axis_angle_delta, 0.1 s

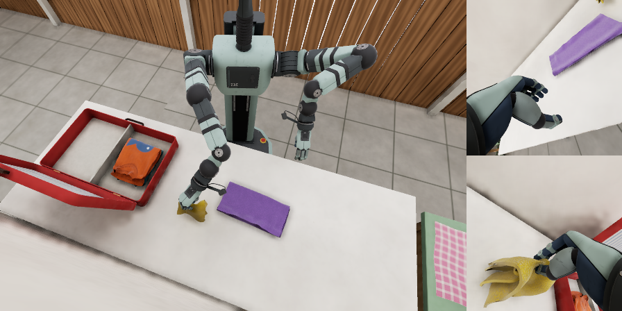R 687 -195 144, 12 -13 -98, 68 -71 18, 2, tips 3 24 104, 18 36 104, 5 41 107, -11 40 103. L 431 242 164, 0 0 -100, -100 0 0, 50, tips 12 -8 104, 18 -71 105, 3 -71 105, -11 -71 102. Base. Camera 968 -15 1082, -48 -2 -87, -3 100 0

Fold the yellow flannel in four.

right position: 1.0 1.3 -0.3; rotation: -0.44 -0.40 -0.80 1.9; gripper: 0.0; thumb: 1.2 2.3 -0.7; index: -0.2 -1.0 -0.5; middle: -0.1 -0.9 -0.5; ring: 0.2 -0.4 -0.2
left position: 0.0 0.0 0.0; gripper: 5.0; thumb: 0.0 0.0 0.0; index: 0.0 -0.1 0.0; middle: 0.0 0.0 0.0; ring: 0.0 0.0 0.0
base: 0.0 0.0 0.0
